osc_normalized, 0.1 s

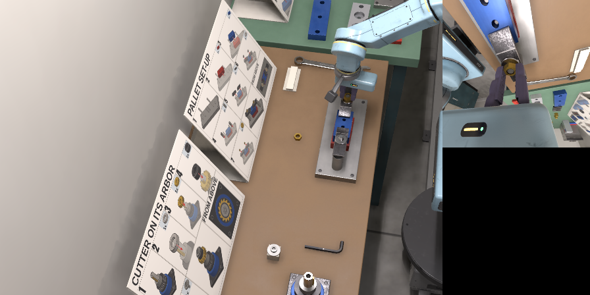R 469 75 113, 0 0 -100, 99 -13 0, 18. Base. Camera 419 1350 1617, 19 -56 -81, -97 -22 -7

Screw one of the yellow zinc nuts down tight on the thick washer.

[-0.007, -0.009, 0.003, -0.001, -0.001, -0.321, 0.99, 0.000, 0.000, 0.000]
